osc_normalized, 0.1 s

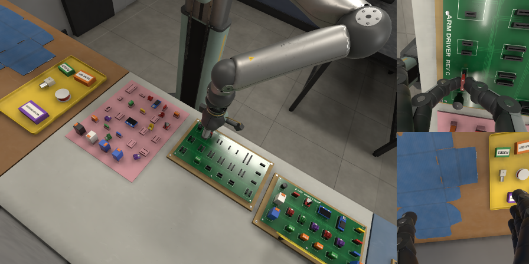R 536 -448 334, 0 0 -100, 0 100 0, 126, tips 0 -75 145, 23 74 147, 0 74 147, -23 74 147. L 357 344 47, -11 -1 -99, 99 6 -11, 0, tips 0 9 144, 23 -85 143, 0 -7 145, -23 -87 141. Base. Camera 795 484 728, -51 -21 -84, -56 82 13

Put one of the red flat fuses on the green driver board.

[-0.002, -0.001, 0.001, 0.000, 0.000, 0.000, -1.00, 0.000, 0.000, 0.000, 0.000, 0.000, 0.000, 0.000, 0.000, 0.000, 0.000, 0.000, 0.000, -0.002, 0.004, -0.016, 0.000, 0.000, 0.000, 1.00, 0.000, 0.000, 0.000, 0.000, 0.000, 0.000, 0.000, 0.000, 0.000, 0.000, 0.000, 0.000, 0.000, 0.000, 0.000]
